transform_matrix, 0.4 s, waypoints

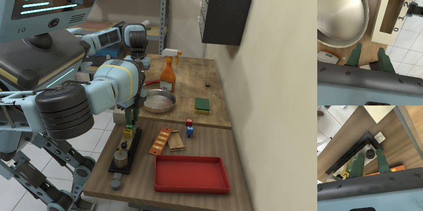R 435 25 69, 0 0 -100, 40 92 0, 29. L 372 294 99, 0 -1 -100, -100 -9 0, 38. Base. Camera 655 -587 563, -16 82 -55, 97 22 4
right matrix: -0.918 0.398 -0.005 0.435 0.398 0.918 -0.003 0.025 0.003 -0.005 -1.000 0.069; gripper: 0.029
left matrix: 0.088 -0.996 0.002 0.372 -0.996 -0.088 -0.005 0.294 0.005 -0.001 -1.000 0.099; gripper: 0.038
base: 0.000 0.000 0.000

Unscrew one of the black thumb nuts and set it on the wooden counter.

right matrix: -0.301 0.954 -0.002 0.435 0.954 0.301 -0.003 0.025 -0.002 -0.003 -1.000 0.068
left matrix: 0.087 -0.996 0.004 0.372 -0.996 -0.087 -0.001 0.294 0.001 -0.004 -1.000 0.100
base: 0.000 0.000 -0.001
